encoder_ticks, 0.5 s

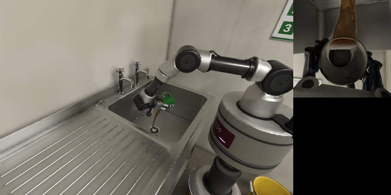R joints 22 79 72 -50 84 -9, 345 -335 277, -75 -51 -42, 46 -86 24, 75. Torso joints 148. Camera 651 461 840, -18 -83 -53, -98 17 6
2296,2942,2866,1484,2999,1942,75,148

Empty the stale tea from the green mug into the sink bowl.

2306,2954,2945,1342,3160,1918,66,148
